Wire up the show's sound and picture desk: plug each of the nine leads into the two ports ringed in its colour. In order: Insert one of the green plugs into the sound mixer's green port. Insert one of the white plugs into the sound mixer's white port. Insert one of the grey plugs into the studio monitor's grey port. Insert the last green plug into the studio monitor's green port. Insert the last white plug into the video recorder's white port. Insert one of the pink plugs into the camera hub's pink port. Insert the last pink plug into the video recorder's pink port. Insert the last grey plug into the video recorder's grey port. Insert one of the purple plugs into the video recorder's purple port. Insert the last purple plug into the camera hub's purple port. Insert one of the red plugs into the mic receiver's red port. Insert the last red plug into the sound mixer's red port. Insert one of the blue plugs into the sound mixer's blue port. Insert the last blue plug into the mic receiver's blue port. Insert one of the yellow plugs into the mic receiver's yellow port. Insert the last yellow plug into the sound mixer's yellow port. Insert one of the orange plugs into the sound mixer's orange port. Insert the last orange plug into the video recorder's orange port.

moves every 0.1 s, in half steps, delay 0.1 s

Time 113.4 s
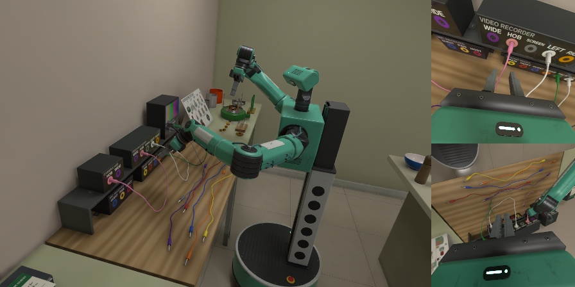C525 R528587590478593471474466410005e560566692 L449653537429570503504500600028e534609456

L583524473498436499500
L583530473498434499500
L581538472500434500500e465498532
L576548473500436500500e462502537
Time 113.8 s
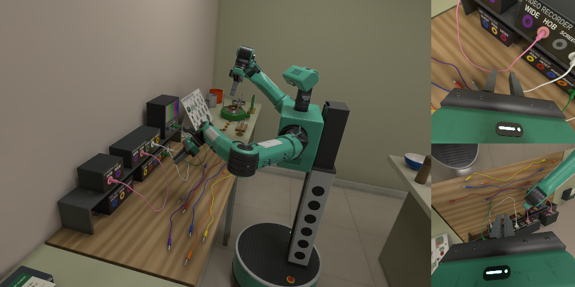C525 R527587590478593471474466410005e560566692 L466660531435570471459500591028e530609460

L566558473498436499500e456512545
L552570475500434497500e454524544
L538574478500436497500e456530545
L525574481498442499500e459522547
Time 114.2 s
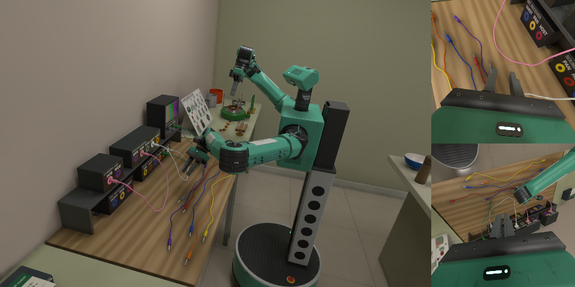C525 R527587590478593471474466410005e560566692 L477673526455571446423500564028e522613468

L516566487500454500500e467510543
L507554490500468500500e478510528
L503540492500482500500e487512515
L503524495500492500500
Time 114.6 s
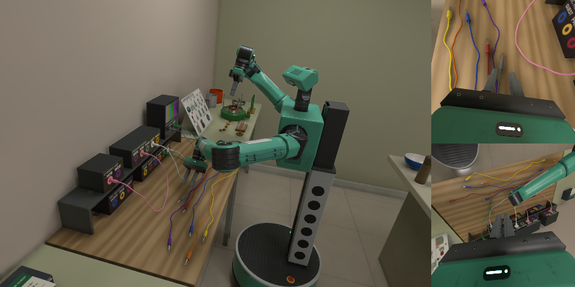C525 R527587590478593471474466410005e560566692 L478686523470570436409500543028e517615474

L503510500
hold
hold
hold
hold
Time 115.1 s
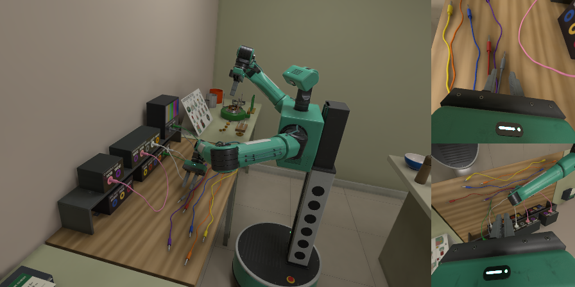C525 R527587590478593471474466410005e560566692 L478687523470571436409500542028e517616474

L497500490500502500491
L493506478
L489514468500504500500
L487520464500504500500
